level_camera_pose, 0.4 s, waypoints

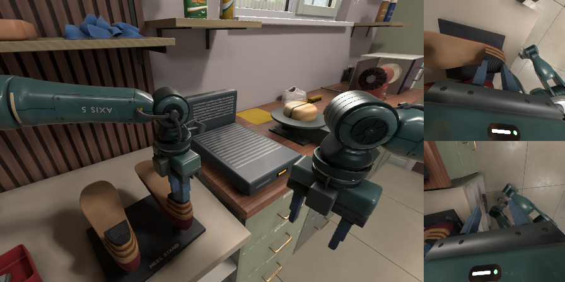R 181 304 220, 0 100 -1, 68 0 -73, 60. L -75 326 331, 0 100 1, 69 1 -73, 30. Base. Head 0 30. Camera 1316, 0 50 87, 100 0 0
R545576305500600499568500427060 L481582333500600501569501427030 B500500500 E500500

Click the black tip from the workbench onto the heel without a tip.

R545576306500600499568499427060 L481581333500600500569500427030
